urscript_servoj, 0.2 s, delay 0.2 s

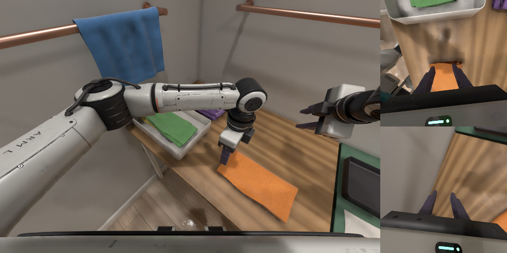R joints 90 86 -89 131 55 -76 -20, 467 -411 941, 57 -23 -79, -73 29 -62, 44. L joints 83 -10 -89 78 86 -88 -40, 373 -141 847, -5 -5 -100, 79 -61 -1, 56. Torso joints 315. Base. Head 0 50. Camera 147 0 1280, 64 0 -77, 0 -100 0
servoj([1.5779, 1.4987, -1.5583, 2.2800, 0.9626, -1.3351, -0.3451]) # right
rq_move(167) # right
servoj([1.4571, -0.1673, -1.5583, 1.3556, 1.5034, -1.5339, -0.7026]) # left
rq_move(144) # left
set_torso([0.315])
set_base([0.000, 0.000, 0.0000])
set_head([0.0014, 0.8719])

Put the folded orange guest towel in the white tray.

servoj([1.5762, 1.5136, -1.5557, 2.2868, 0.9630, -1.3360, -0.3448]) # right
servoj([1.4578, -0.2014, -1.5605, 1.3319, 1.4967, -1.5339, -0.7192]) # left
set_base([0.000, 0.000, 0.0205])
